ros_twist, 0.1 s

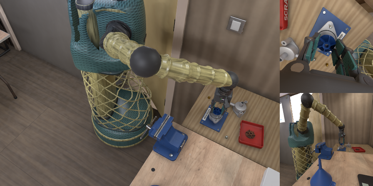R 690 -381 94, 1 1 -100, -100 6 -1, 43. Base. Camera 468 -1265 1199, -15 62 -77, 97 23 0

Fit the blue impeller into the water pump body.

twist: {linear: {x: -0.001, y: 0.007, z: -0.014}, angular: {x: 0.00, y: 0.00, z: 0.00}}
gripper: {position: 0.033}
cmd_vel: {linear: {x: 0.000, y: 0.000}, angular: {z: 0.00}}
